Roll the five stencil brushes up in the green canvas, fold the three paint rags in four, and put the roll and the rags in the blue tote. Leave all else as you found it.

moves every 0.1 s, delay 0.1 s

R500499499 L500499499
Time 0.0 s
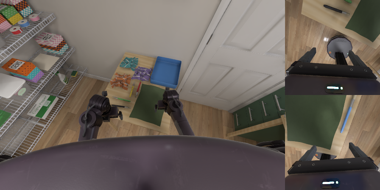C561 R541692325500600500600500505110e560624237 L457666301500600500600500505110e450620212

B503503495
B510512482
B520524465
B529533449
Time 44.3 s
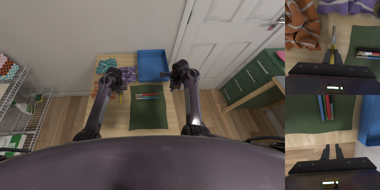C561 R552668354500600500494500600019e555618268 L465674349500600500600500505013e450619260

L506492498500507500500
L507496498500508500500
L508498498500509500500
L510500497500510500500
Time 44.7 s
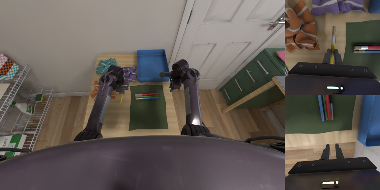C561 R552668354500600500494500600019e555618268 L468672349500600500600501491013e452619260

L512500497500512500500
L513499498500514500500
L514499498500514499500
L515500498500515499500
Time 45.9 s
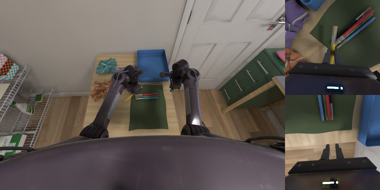C561 R552668354500600500494500600019e555618268 L490672348500600500567500426013e457616266

L517500498500518500500
L517499498500518500500
L517499499500517500500
L516499499500516500500e503491515
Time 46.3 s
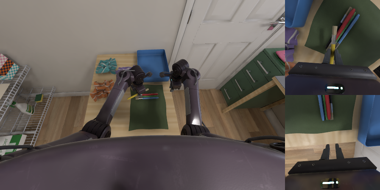C561 R552668354500600500494500600019e555618268 L497672347500600500545500411013e459613270

L515499499500515500500e503490515
L513499498500513499500e503491514
L512500498500512499500
L510499499500511500500
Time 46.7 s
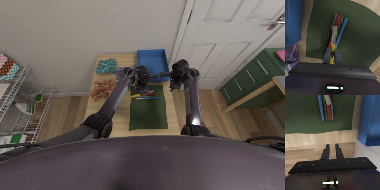C561 R552668354500600500494500600019e555618268 L504673347500600500525500403013e460610275

L509499499500509500500
L508500499500507500500
L506501499500506500500
L505504499500505500500
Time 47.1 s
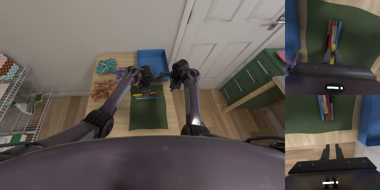C561 R552668354500600500494500600019e555618268 L507673347500600500513500401013e461608277

L504507499501504499500
L504509499501504499500
L503509499500503500500
L502507499500502500500
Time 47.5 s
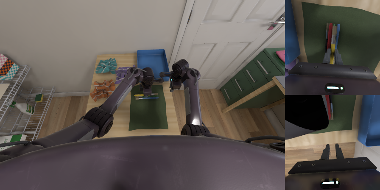C561 R552668354500600500494500600019e555618268 L510677348500600500507500400013e461607279

L501505499500502500500
hold
hold
hold
L499499498500500500517
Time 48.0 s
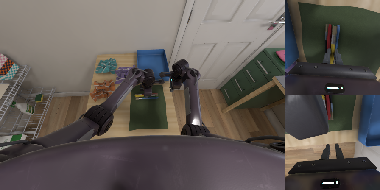C561 R552668354500600500494500600019e555618268 L510679348500600500506500400013e461606280

hold
hold
hold
hold
hold
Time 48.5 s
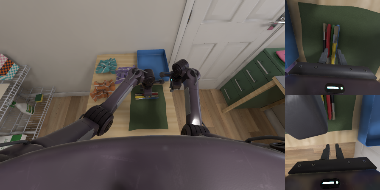C561 R552668354500600500494500600019e555618268 L510679347500600500506500400030e461606280

hold
hold
hold
hold
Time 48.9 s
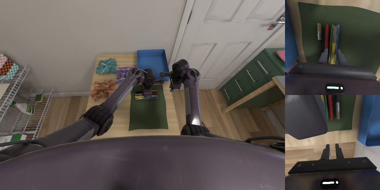C561 R552668354500600500494500600019e555618268 L510679347500600500506500400030e461606280

hold
hold
R498499500500500500517 L498493500500500500506
R496500502 L496486501
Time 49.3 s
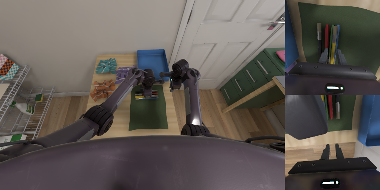C561 R551668355500600500494500600019e555618268 L510677348500600500506500400030e461606280

R494502504 L493482503
R492503505 L490483505
R489503508 L486490509
R485504510 L481498513
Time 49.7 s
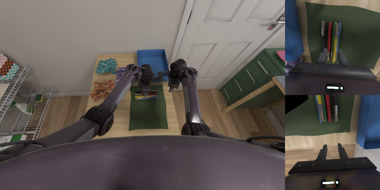C561 R548669357500600500494500600036e556617271 L506671351500600500506500400036e461606280

R481506514 L473503518
R477508517 L467504523
R476508517 L465505525
R477507515 L467504523
